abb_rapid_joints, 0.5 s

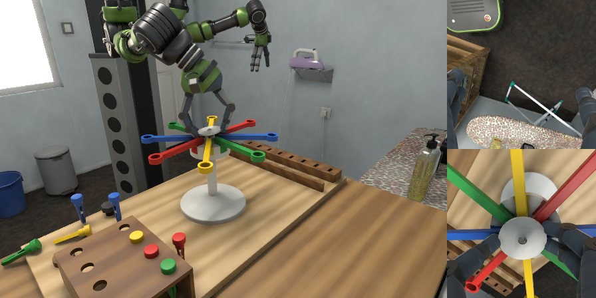R joints 40 -13 115 40 -77 119, 397 -377 226, 11 3 -99, -93 -35 -11, 47, tips 0 -32 145, 12 31 146, -12 32 147. L joints 21 -19 126 -33 -85 -125, 329 382 260, 0 0 -100, 17 99 0, 126, tips 0 75 145, 12 -74 147, -12 -74 147. Torso joints 842. Base. Camera 655 -944 449, -34 85 -41, 93 36 -3
T_ROB_R: MoveAbsJ [39.5,-13.4,114.7,39.6,-76.8,119.2], vmax, fine, tool0;
T_ROB_R: g_MoveTo 46.8;
T_ROB_R: Set_thumb [0.0,-32.1,144.8];
T_ROB_R: Set_index [11.5,31.5,146.4];
T_ROB_R: Set_middle [-11.5,32.3,146.8];
T_ROB_L: MoveAbsJ [21.3,-18.7,126.3,-33.4,-85.1,-124.7], vmax, fine, tool0;
T_ROB_L: g_MoveTo 126.1;
T_ROB_L: Set_thumb [0.0,75.2,145.4];
T_ROB_L: Set_index [11.5,-74.1,146.5];
T_ROB_L: Set_middle [-11.5,-74.1,146.5];
Set_torso [841.6];
Set_base [0.0,0.0,0.0];

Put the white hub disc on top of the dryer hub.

T_ROB_R: MoveAbsJ [39.6,-13.4,115.4,39.6,-77.3,119.6], vmax, fine, tool0;
T_ROB_R: g_MoveTo 54.9;
T_ROB_R: Set_thumb [0.0,-36.5,144.8];
T_ROB_R: Set_index [11.5,36.0,146.3];
T_ROB_R: Set_middle [-11.5,36.7,146.7];
Set_base [-0.1,-0.1,0.0];
